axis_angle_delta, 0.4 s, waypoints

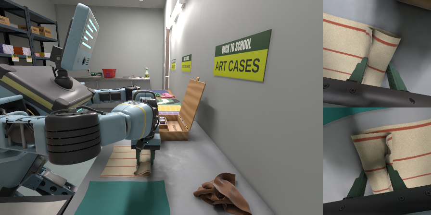R 503 -122 15, -4 13 -99, -100 -1 4, 46. L 503 -16 15, -5 -12 -99, 100 1 -5, 44. Base. Camera 524 -751 398, 7 97 -23, 100 -6 2

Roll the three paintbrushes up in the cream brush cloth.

right position: 0.0 0.0 0.0; gripper: 3.9
left position: 0.0 0.0 0.0; gripper: 3.9
base: 0.0 0.0 0.0
